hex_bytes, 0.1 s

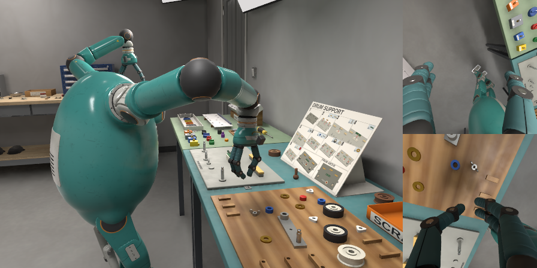R 130 361 942, -4 100 -8, -86 -7 -50, 17, tips 0 -18 146, 12 16 147, -12 17 146. L -386 121 1749, 4 100 4, 94 -2 -34, 126, tips 0 75 145, 12 -74 147, -12 -74 147. Base. Camera 469, -1 24 97, 100 2 0

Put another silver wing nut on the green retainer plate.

8B785789C7F2801866DDE800800800800800800800800800800800800800800800000800800800800800800800800800800800800
